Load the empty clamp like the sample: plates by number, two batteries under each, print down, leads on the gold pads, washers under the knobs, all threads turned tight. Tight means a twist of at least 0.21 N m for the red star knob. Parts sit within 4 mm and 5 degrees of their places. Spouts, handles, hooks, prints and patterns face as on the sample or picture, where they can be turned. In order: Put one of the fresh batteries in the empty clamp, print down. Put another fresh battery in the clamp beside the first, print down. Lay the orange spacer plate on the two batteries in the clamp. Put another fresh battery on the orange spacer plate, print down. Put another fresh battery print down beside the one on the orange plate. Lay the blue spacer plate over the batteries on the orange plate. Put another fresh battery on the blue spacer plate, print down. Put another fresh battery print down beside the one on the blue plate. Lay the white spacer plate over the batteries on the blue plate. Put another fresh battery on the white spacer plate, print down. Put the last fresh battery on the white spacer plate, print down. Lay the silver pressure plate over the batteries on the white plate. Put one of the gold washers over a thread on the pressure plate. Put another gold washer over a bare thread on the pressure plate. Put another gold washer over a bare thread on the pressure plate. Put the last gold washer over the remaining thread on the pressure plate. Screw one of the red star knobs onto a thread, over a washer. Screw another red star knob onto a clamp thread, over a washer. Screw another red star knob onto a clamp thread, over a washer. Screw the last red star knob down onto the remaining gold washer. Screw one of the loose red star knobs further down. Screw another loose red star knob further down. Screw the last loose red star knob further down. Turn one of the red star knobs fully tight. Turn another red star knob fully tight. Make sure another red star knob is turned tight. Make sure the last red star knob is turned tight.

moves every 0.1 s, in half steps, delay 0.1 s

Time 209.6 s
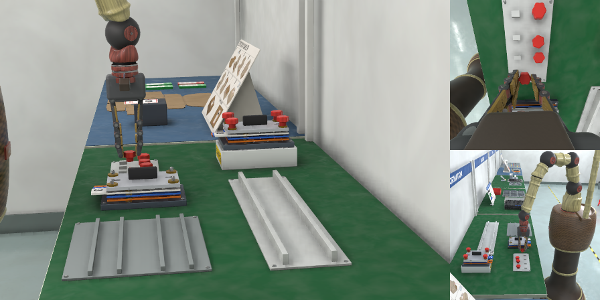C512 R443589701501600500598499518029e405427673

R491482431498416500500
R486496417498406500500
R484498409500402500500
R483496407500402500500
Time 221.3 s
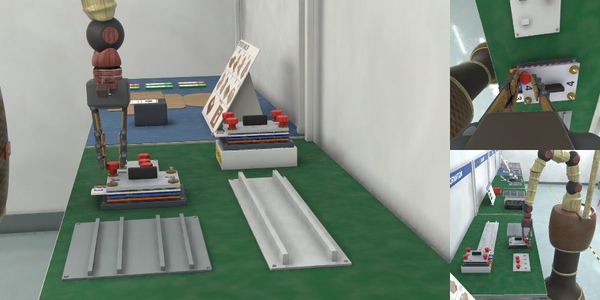C512 R438590666500600499600500494029e409421655

R496496498500620500500
R496496498500620500500
R496494498500618500500
R496494498500616500500
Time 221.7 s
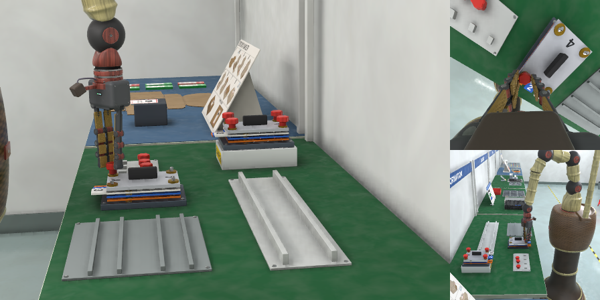C512 R438590666499600499563500422029e409421655

R496494498500618500500
R498494498500618500500
R498494498500618500500
R498494498500616500500
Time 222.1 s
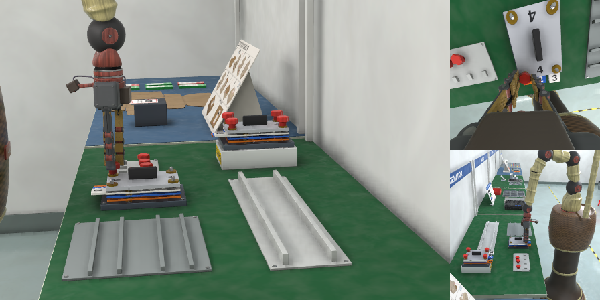C512 R438590666499600500485500401029e409421654

R498494498500616500500
R498494498500616500500
R498494498500616500500
R498494498500616500500e504500502
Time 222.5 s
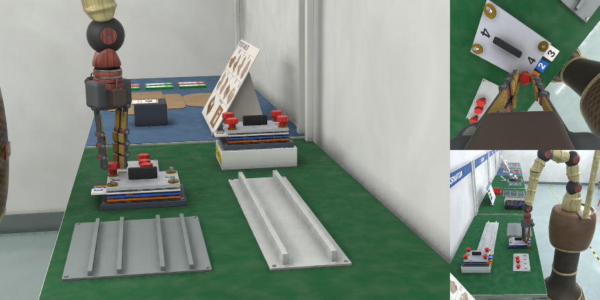C512 R437590666499600501417500444029e410421654

R498494498500616500500
R498494498500616500500
R498494498500618500500
R498494498500618500500
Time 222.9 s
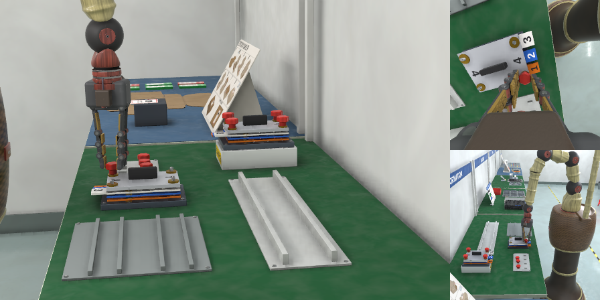C512 R437590666500600501403500522029e411421655

R498494498500608500510
R498496496500568500508
hold
R498498496500502500500
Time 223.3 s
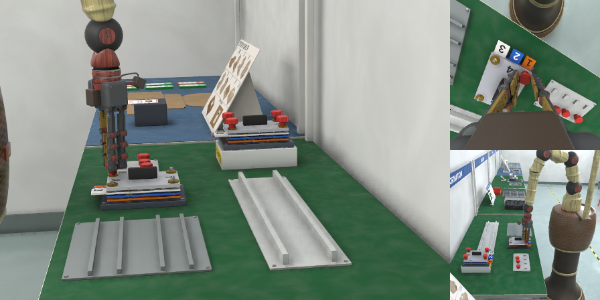C512 R437590666501600501440500580029e412420655

hold
hold
hold
hold
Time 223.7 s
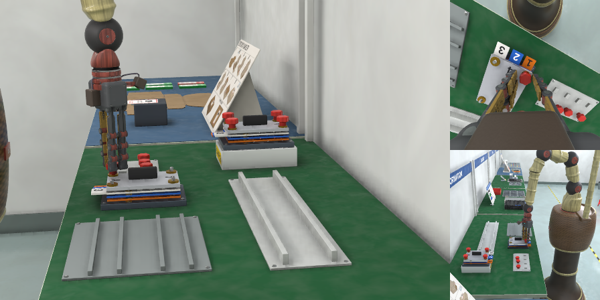C512 R438590666501600501441500581037e412420655

R498496500
hold
hold
hold
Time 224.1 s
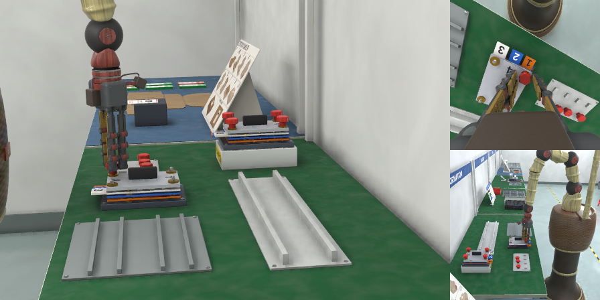C512 R437590666501600500441500581037e412420655

R498498498500454500500
R498498498500408500500
R498496498500386500500
R498496498500384500500
